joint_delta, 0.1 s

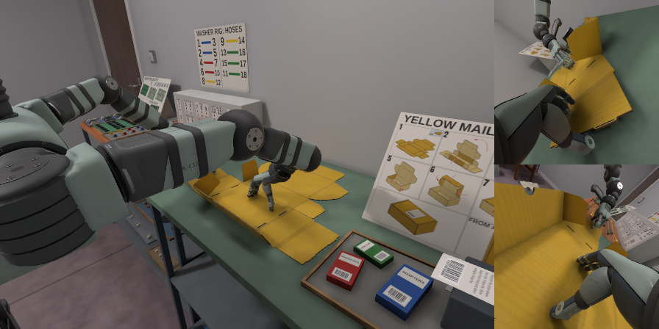R joints 97 -1 -2 43 -60 -38 -36, 562 -38 864, -14 5 -99, 8 100 4, 81, tips 12 -10 102, 18 89 104, 4 89 105, -11 90 102. L joints 107 35 14 72 -31 -40 -83, 550 238 857, 5 -18 -98, -28 94 -18, 30, tips 13 -10 91, 13 -69 91, 5 -37 62, -9 -34 55. Torso joints 725. Base. Camera 79 -575 1317, 58 70 -41, 75 -66 -6

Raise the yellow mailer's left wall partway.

R467500513474514478501500t502505501m498503501 L565489487546517504521499t500500500i499499501m500499500r500499500 T499 B500500500
